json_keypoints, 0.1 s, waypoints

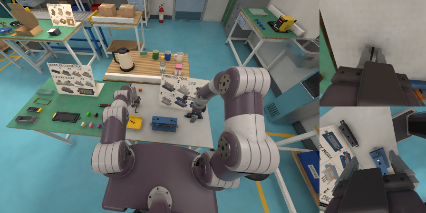R 395 -180 250, 0 0 -100, -97 23 0, 94. L 583 289 14, 6 -1 -100, -4 -100 0, 24. Base. Camera 13 8 915, 54 6 -84, 10 -99 0
{"right": {"points": [395.3, -180.6, 369.5, 450.7, -193.4, 249.4, 339.6, -167.6, 249.6]}, "left": {"points": [575.4, 289.9, 133.9, 581.9, 267.3, 14.2, 583.8, 311.0, 14.1]}, "base": [0.0, 0.0, 0.000]}

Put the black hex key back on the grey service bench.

{"right": {"points": [395.0, -181.1, 370.1, 450.4, -193.9, 250.1, 339.4, -168.1, 250.2]}, "left": {"points": [572.6, 288.6, 171.2, 579.4, 266.0, 51.5, 581.3, 309.7, 51.4]}, "base": [-0.4, 0.2, 0.000]}
